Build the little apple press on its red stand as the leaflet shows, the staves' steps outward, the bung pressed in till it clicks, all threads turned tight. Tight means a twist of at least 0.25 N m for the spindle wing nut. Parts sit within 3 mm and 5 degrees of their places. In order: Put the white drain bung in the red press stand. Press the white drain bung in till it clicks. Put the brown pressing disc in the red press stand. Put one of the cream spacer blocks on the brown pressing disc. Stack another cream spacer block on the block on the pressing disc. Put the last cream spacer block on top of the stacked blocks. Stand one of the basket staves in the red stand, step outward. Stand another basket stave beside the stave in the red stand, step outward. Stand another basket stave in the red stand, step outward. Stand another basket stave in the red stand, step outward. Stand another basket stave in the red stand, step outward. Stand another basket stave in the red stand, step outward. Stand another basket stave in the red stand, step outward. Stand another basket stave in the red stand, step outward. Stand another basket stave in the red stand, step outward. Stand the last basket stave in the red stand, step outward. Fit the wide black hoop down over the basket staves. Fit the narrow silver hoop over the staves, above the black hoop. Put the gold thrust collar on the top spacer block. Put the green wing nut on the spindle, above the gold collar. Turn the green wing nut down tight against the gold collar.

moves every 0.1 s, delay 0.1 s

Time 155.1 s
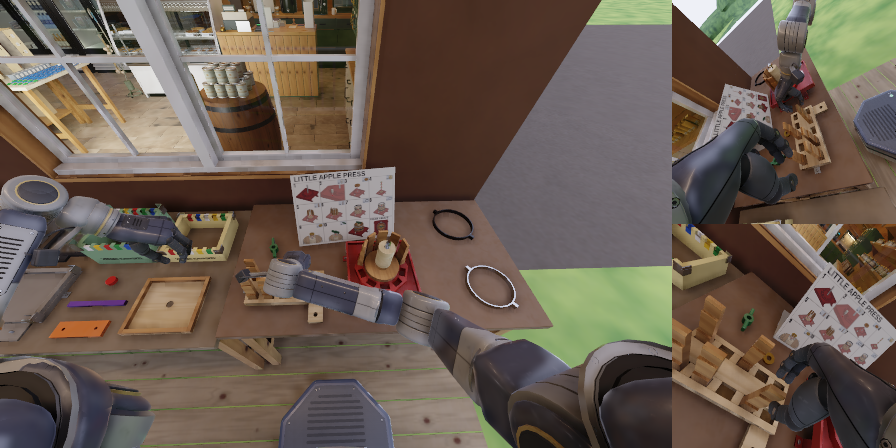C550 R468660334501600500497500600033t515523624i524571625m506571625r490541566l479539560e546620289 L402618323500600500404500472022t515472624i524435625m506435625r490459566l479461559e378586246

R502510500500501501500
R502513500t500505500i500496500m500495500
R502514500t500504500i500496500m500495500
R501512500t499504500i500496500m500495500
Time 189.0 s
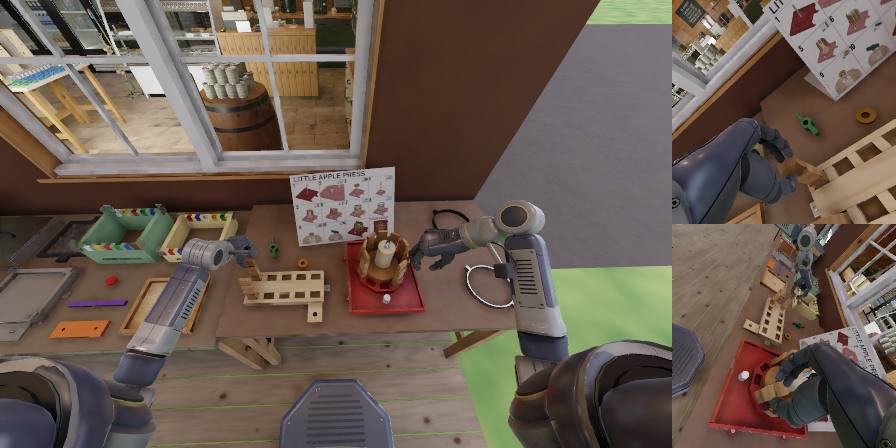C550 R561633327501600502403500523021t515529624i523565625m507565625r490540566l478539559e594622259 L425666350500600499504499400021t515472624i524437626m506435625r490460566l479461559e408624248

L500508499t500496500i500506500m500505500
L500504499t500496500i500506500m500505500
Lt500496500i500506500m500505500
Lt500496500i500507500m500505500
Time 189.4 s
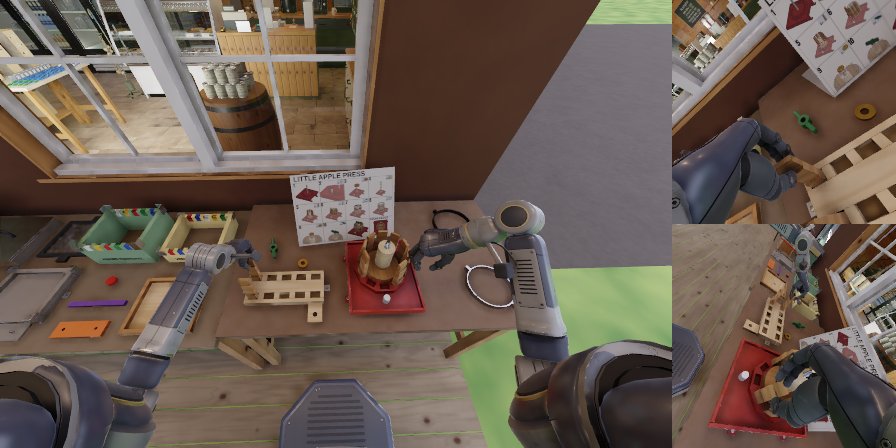C550 R561633327501600502403500523021t515529624i523565625m507565625r490540566l478539559e594622259 L425668350500600499504499400009t515467624i524444626m506442626r490460566l479461559e409625248

Lt499500500i499502499m500505500
Lm500503500
Lt501491498i498506498m500502498
Lt502483495i499509498m500504497r500500497l500500498
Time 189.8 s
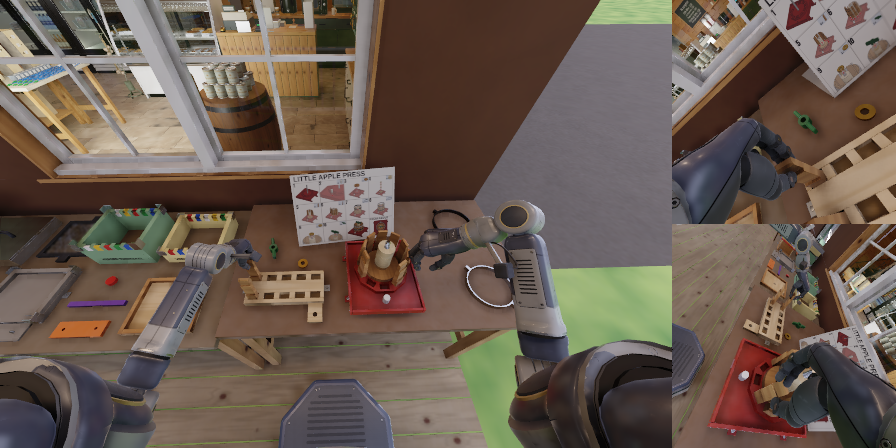C550 R561633327501600502403500523021t515529624i523565625m507565625r490540566l478539559e594622259 L425668350500600499504499400007t515468625i524446626m506445626r490460566l479461559e409625248

L500500499t502479493i498511497m500507496
Lt502481493i497511496r500500497l501500497
Lt502481493i497512495m499509496r500500497l501499497
Lr500500497
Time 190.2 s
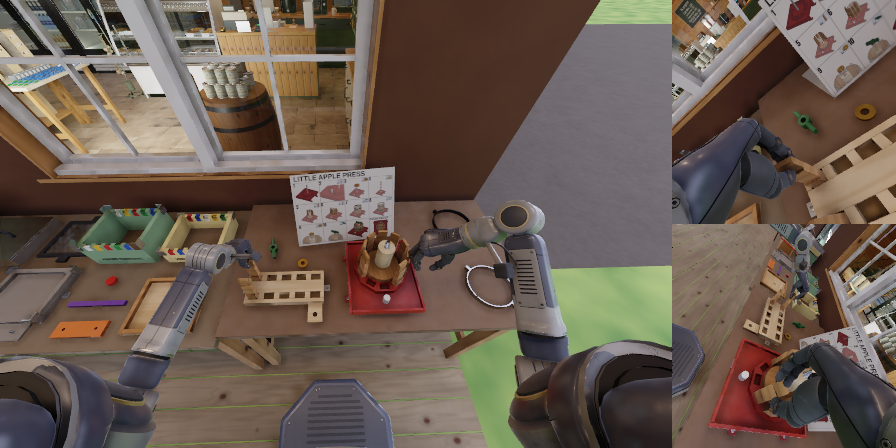C550 R561633327501600502403500523021t515529624i523565625m507565625r490540566l478539559e594622259 L425668350500600500504500400005t515466624i524447626m507445625r490460562l479461556e409625248

L500497499r500500497l500500498
L500493499i496510496m499508496r500500497l500500498
L500487499
L500480499r500499498l500499498
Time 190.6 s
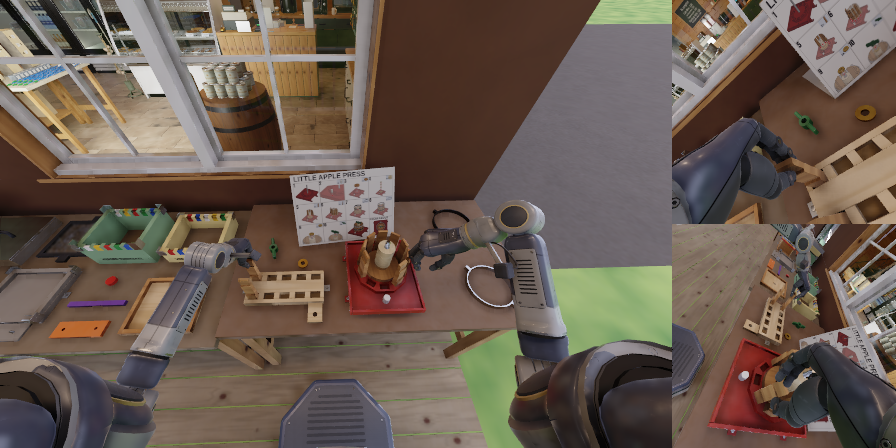C550 R561633327501600502403500523021t515529624i523565625m507565625r490540566l478539559e594622259 L426665350500600500504500400005t515466624i524448626m506445625r490460559l479460553e409625248

L502472498e489493507
L506466498500501500500e488491509
L513463497500502500500t503480493r499499499l500499499e489490512
L520462495500504500500e490490514
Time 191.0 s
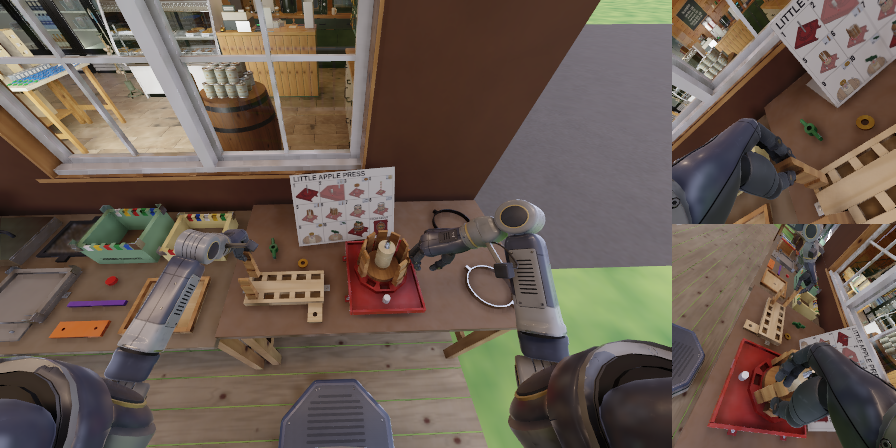C550 R561633327501600502403500523021t515529624i523565625m507565625r490540566l478539559e594622259 L429651349500600500502500400005t514466624i524448626m506445625r490459557l479459552e404621252

L527464493500505500500e492491517
L534466492500506499500r500499499
L538468492500507499500
L540469491500508500500
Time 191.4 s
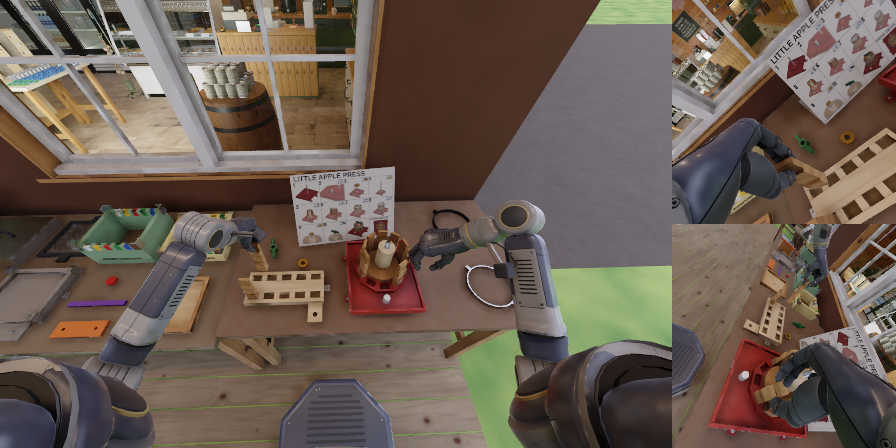C550 R561633327501600502403500524021t515529624i523565625m507565625r490540566l478539559e594622259 L443636347500600500493500400005t514466624i524448626m506445625r490458556l478459551e402617260

L541470491500508500500
L541470491500507500500e501485533
L541470490500507500500e503482536
L541470491501508500500e508482537
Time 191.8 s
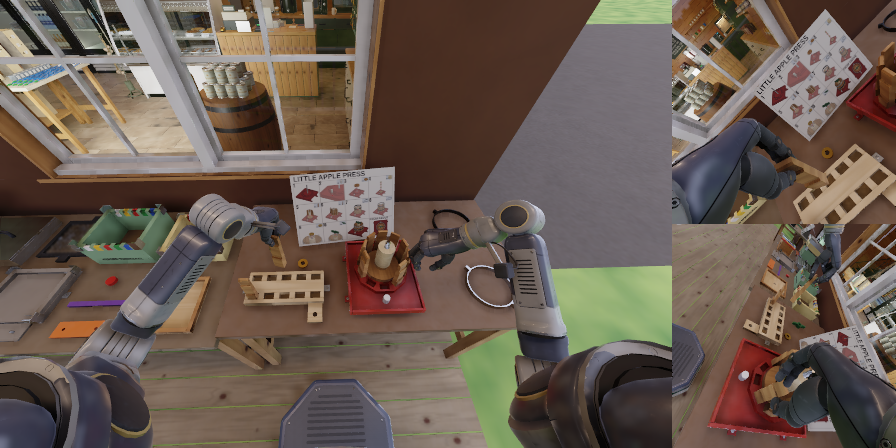C550 R561633327501600502403500523021t515529624i523565625m507565625r490540566l478539559e594622259 L461623343500600500482500402005t514466624i524448626m506445625r490458556l478459551e403611275

L543473491500508499500e513483537
L544476490500508499500e517483536
L545480489500509500500e521484534
L546483489500509500500e525484532
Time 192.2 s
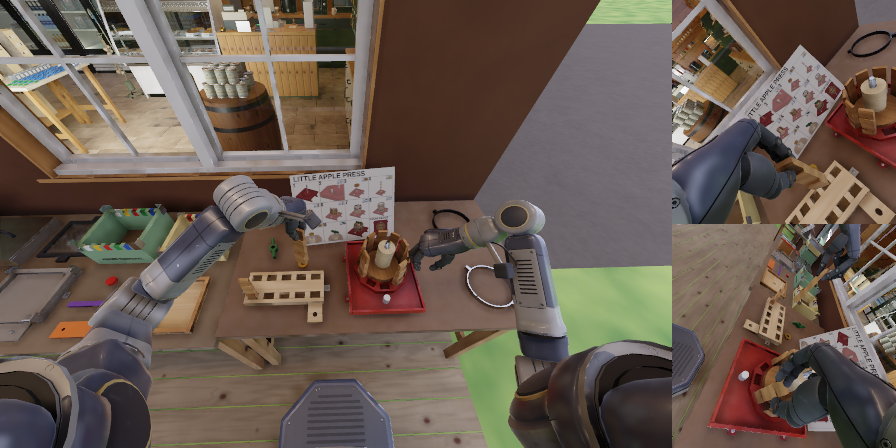C550 R561633327501600502403500524021t515529624i523565625m507565625r490540566l478539559e594622259 L481612339500600501469501405005t514466624i524448626m506445625r490458556l478459551e410603291

L548485489501509499500e528485529
L548487489501509499500e531486526
L548488489500509500500e533486524
L548490490500509500500e534486521
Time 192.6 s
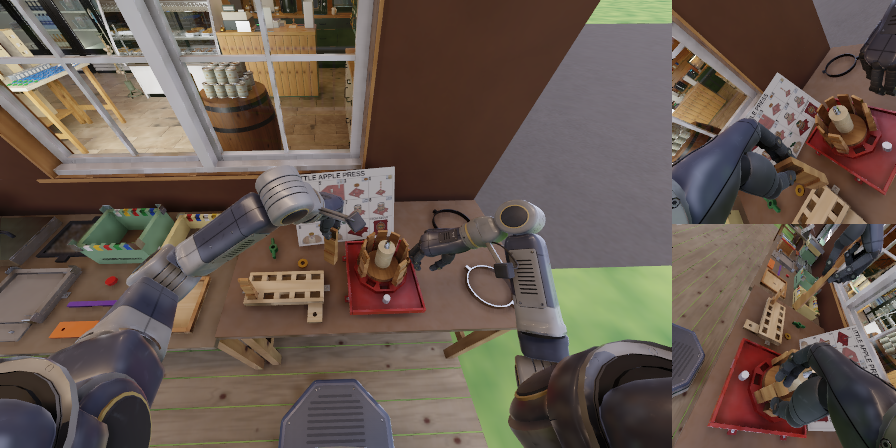C550 R561633327501600502403500523021t515529624i523565625m507565625r490540566l478539559e594622259 L503606334500600501456501410005t514466624i524448626m506445625r490458556l478459551e424596303

L545494491501508499500e532489515
L541499492501508499500e528493510
L533509496500506499500e521500504
L525520500500504499500t504480493r500499499e514507499
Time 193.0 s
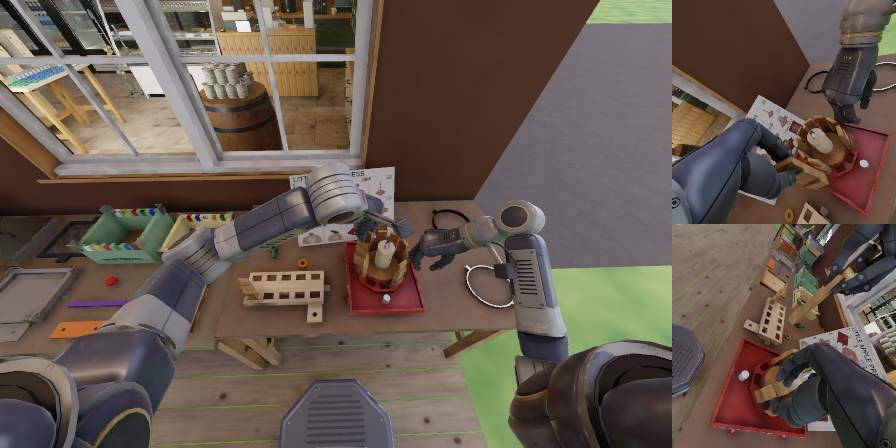C550 R561633327501600502403500523021t515529624i523565625m507565625r490540566l478539559e593622259 L521607332501600501446501416005t514466624i524448626m506445625r490458556l478459551e437593308

L518532504500503499500e506514494
L512541507e501519490
L507546508e498520488
L505548509501500500500
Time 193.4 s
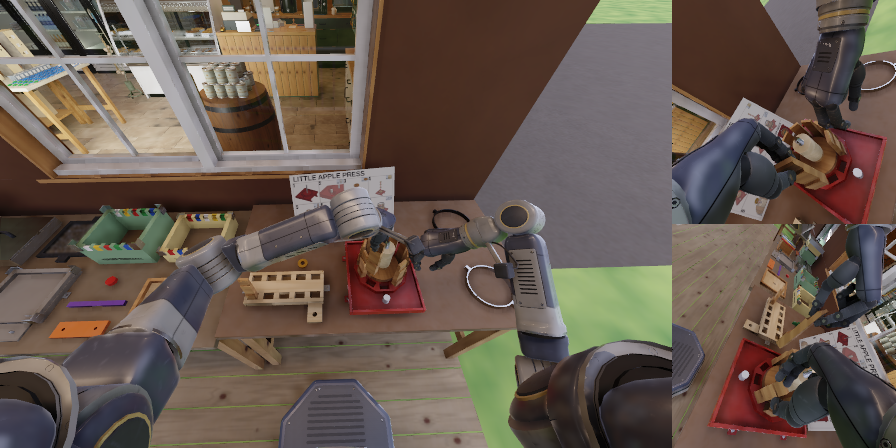C550 R561633327501600502403500524021t515529624i523565625m507565625r490540566l478539559e593622259 L528624335501600501444501417005t515466624i524447626m506445625r490457556l478459551e439600305

L505546509
L505541507
L503533504
L501525503e499507494
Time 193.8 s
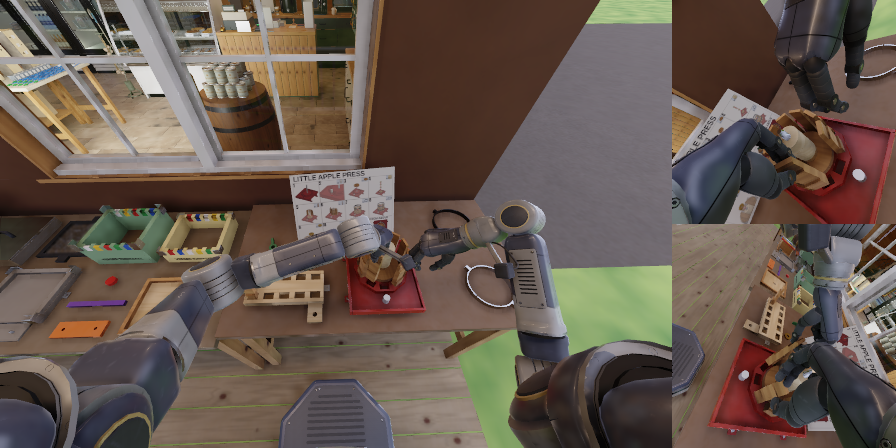C550 R561633327501600502403500523021t515529624i523565625m507565625r490540566l478539559e593622259 L530643339501600501444501417005t515466624i524447626m506445625r490457556l478459551e439607299

L500516502
L499509500
hold
L499500499
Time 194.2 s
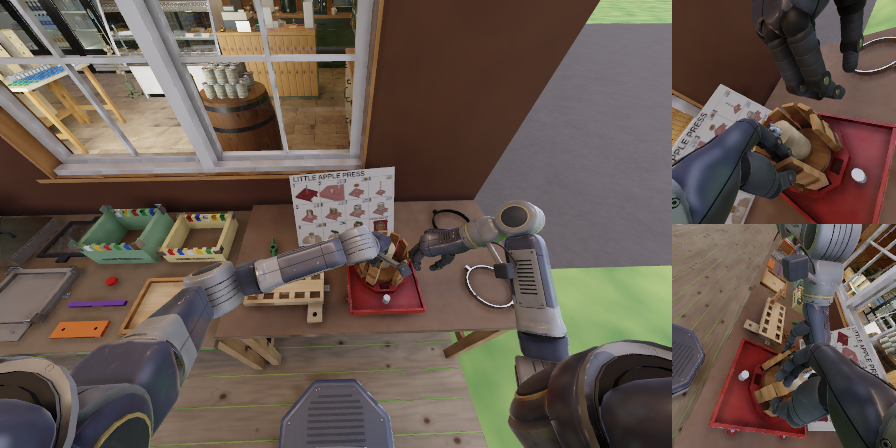C550 R561633327501600502403500523021t515529624i523565625m507565625r490540566l478539559e593622259 L531648339501600502444502417005t515466624i524447626m506445625r490457556l478459551e439609298

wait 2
L499499499500499500500
L499500499500498500500
L499501499500496499500
L499501500499494499500
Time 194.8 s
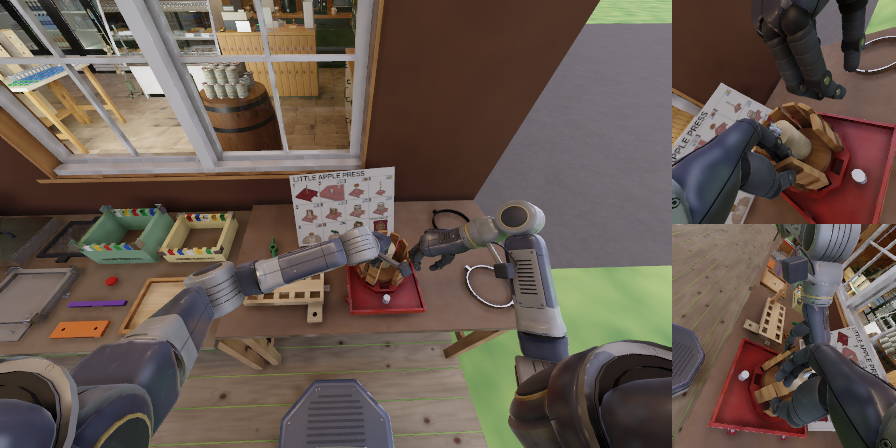C550 R561633327501600502403500524021t515529624i523565625m507565625r490540566l478539559e593622259 L531648339501600502446502416005t515466624i524447626m506445625r490457556l478459551e440609298

L499501500499494500500
L499502499
L499503498500499500500
L499504499
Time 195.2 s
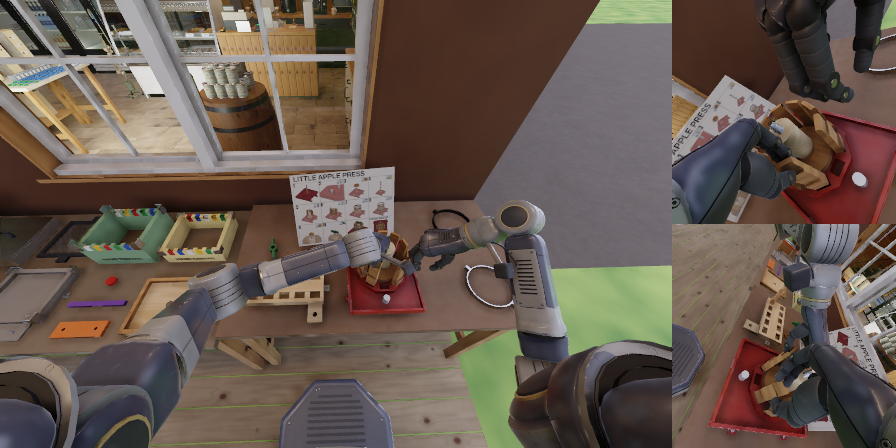C550 R561633327501600502403500523021t515529624i523565625m507565625r490540566l478539559e593622259 L531649340501600501451501413005t515466624i524447626m506445625r490457556l478459551e441610297

L499504499
L499504499
L499504499
L499505499i498509497
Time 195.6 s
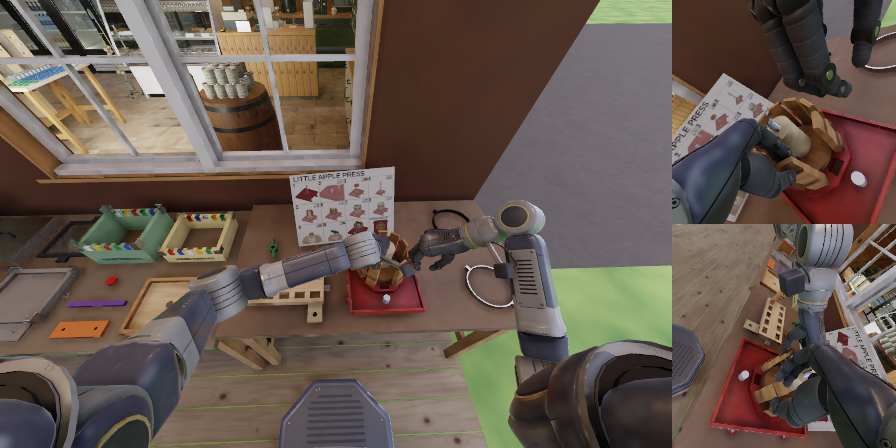C550 R561633327501600502403500523021t515529624i523565625m507565625r490540566l478539559e593622259 L531652340501600501452501413005t515466624i524447626m506445625r490457556l478459551e441611297

L499505499
L499505499
L499504498
L499502498
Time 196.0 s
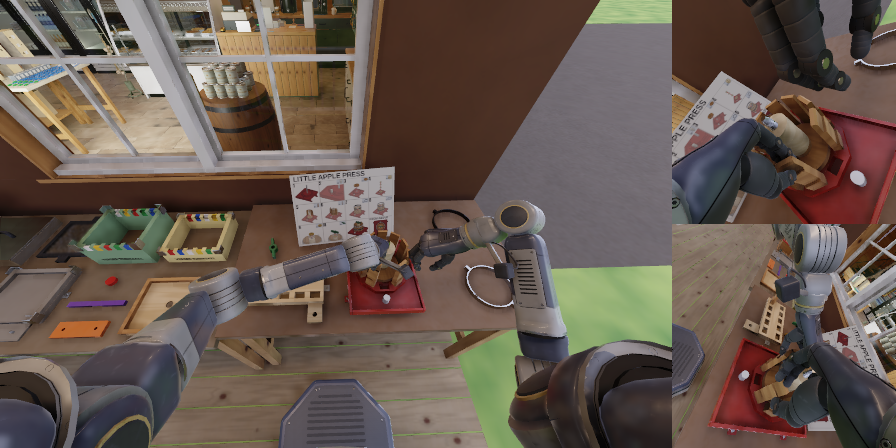C550 R561633327501600502403500524021t515529624i523565625m507565625r490540566l478539559e593622259 L531654340501600501451501413005t515466624i525447626m506445625r490457556l478459551e441612296

L499501499
hold
hold
hold
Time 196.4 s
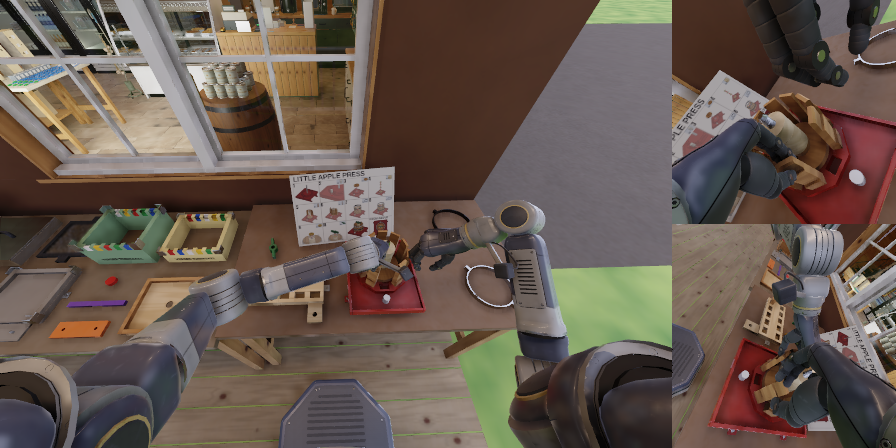C550 R561633327501600502403500523021t515529624i523565625m507565625r490540566l478539559e593622259 L531655340501600501451501413005t515466624i525447626m506445625r490457556l478459551e441612296

R503499499e505497500 L499500499t502489497i498505498m500504498
R509499499e510494498 Lt501500500i500501500m500501500
R517499499e513491496 Lt500502500i500498500m500499500
R524499500e514490496 L499498499t500502500i500497500m500497500
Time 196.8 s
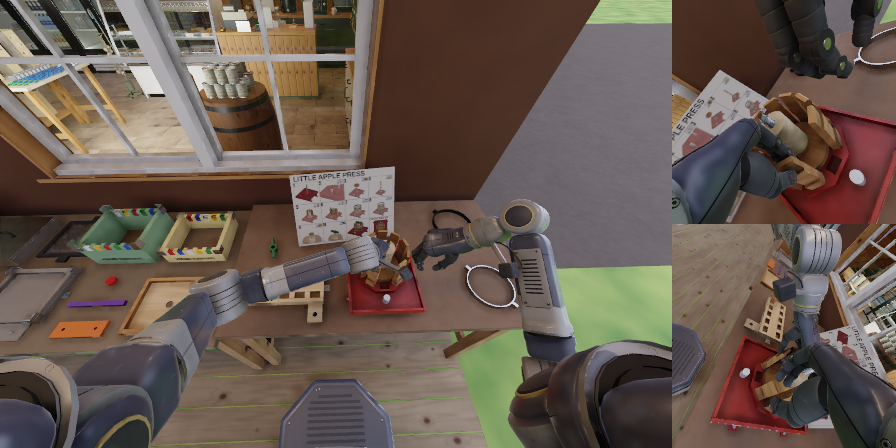C550 R566633327501600502403500524021t515529624i523565625m507565625r490540566l478539559e597620258 L531655340501600501451501413008t515468625i525446627m506444626r490457556l478459551e441612296

R532500500e519485495 L499496499t500503500i500493501m500496500
R538500500e521483495 L499492499t500506500i501486500m500492500r500501502l500501502
R540499500499500500500e517485497 L499487499t500512499i500479498m500487500r500503503l500501504
R539499500e516484498 L498481499t500507500i499485499r500502506l500501503e500491507
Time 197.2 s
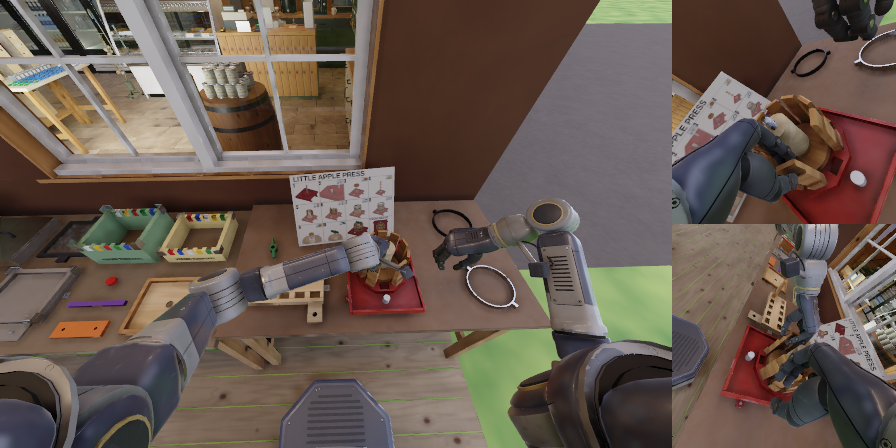C550 R582633328500600501403500523021t515529624i523565625m507565625r490540566l478539559e605613255 L531652340501600501451501413025t515475625i525435627m506436625r490459558l478460553e441611297

R534499500e517482497 L496475499500499500500t500502500i499494499r500501504l501501505e498489509
R527500500e513485498 L492472499
R518499499 L484475497500498500500r500500502l501501504
R510499499 L476480497500496500500r500500502l500500502
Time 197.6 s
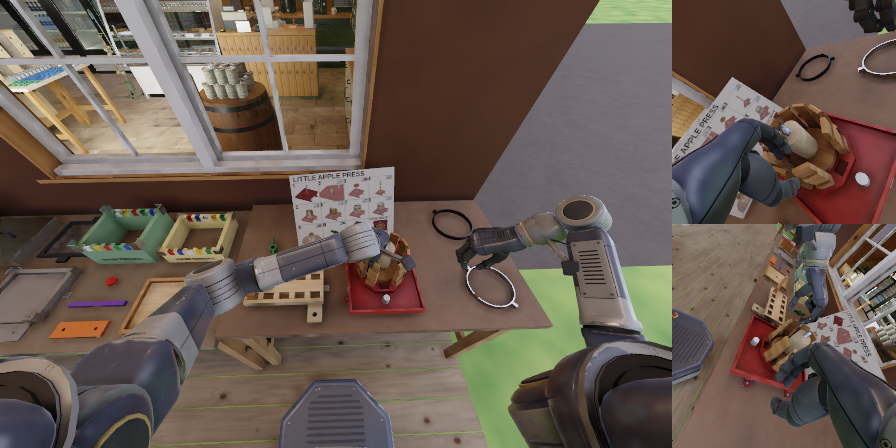C550 R594634328500600501403500523021t515529624i523565625m507565625r490540566l478539559e610608254 L527641339501600501453502412034t515477625i524429626m507429625r490460562l479461558e438607299

R504499499 L466491497499495500500r500500502
L458500497499494500500r500500502
L452507496500494500500r500500502e467513478
L449511496500493501500r500500502e466513473
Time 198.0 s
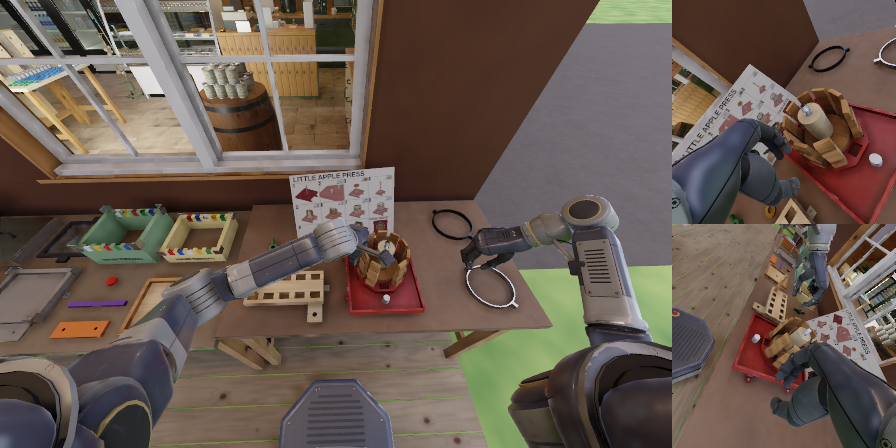C550 R596633328500600501403500523021t515529624i523565625m507565625r490540566l478539559e610607254 L510640338501600501461501408033t515477625i524429626m507429625r490460565l478461559e426612292

L449512495500492501500e469513468
L449512495500493500500e471512464
L449512496499493500500e473511462
L449512496499493501500e476508462
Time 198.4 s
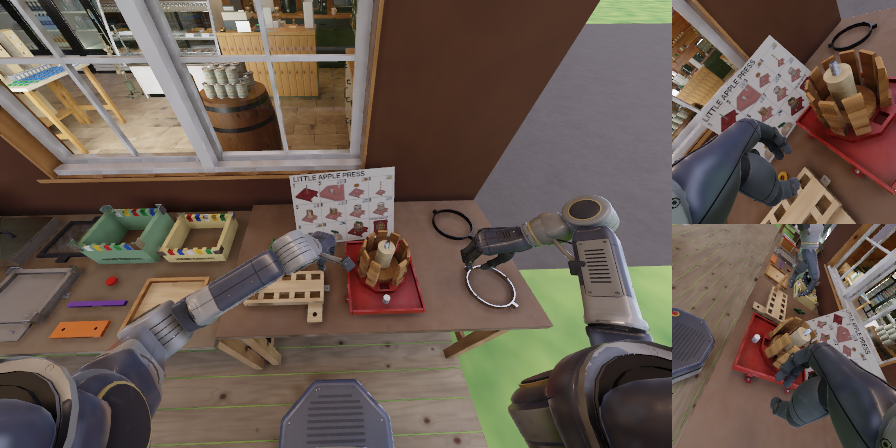C550 R596633328500600501403500523021t515529624i523565625m507565625r490540566l478539559e611607254 L487645337501600501472501404033t515477625i524429626m507429625r490460566l478461559e412618275

L449512496500493501500e478505461
L448512496500492501500e480503461
L447512496499492501500e482500462
L448512496499493500500e483497464
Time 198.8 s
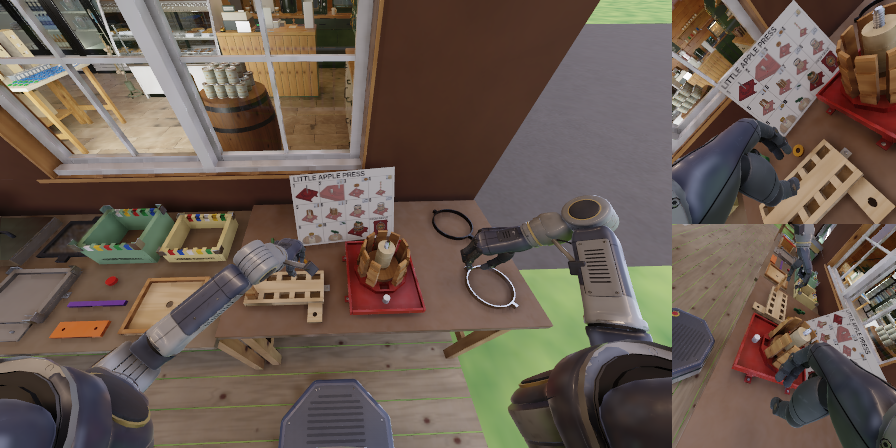C550 R596633328500600501403500523021t515529624i523565625m507565625r490540566l478539559e611607254 L465651335500600500483500401033t515477625i524429626m507429625r490460566l478461559e403619257

L448512496500493500500e484495466
L448512496500492500500e486493468
L450512496500492500500
L453511497500493501500
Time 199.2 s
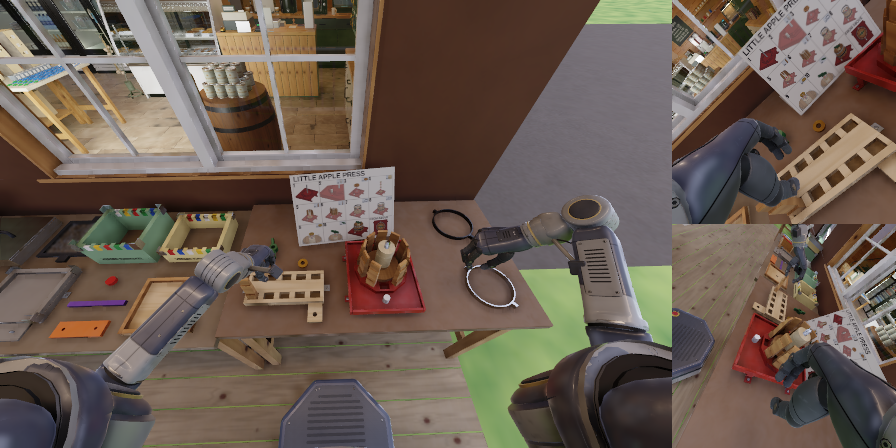C550 R596633328501600501403500523021t515529624i523565625m507565625r490540566l478539559e611607255 L442656334501600500495500400033t515477625i524429626m507429625r490460566l478461559e397617242

L459509497499494501500
L468507497499495500500
L477505498500497500500
L486503498
